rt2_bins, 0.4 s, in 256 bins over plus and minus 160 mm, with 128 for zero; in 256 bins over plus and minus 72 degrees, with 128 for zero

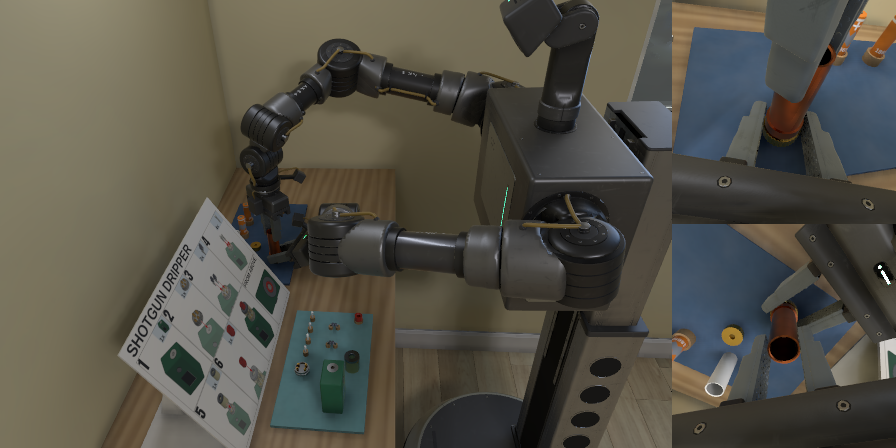R 603 -171 94, 0 -1 -100, -69 72 -1, 26. L 599 -171 28, 84 -28 -47, -31 -95 0, 33. Base. Camera 363 850 854, 7 -81 -58, -100 -5 -4

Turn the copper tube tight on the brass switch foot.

0 128 128 128 128 128 95 159 128 128 128 128 128 128 188 128 128 128
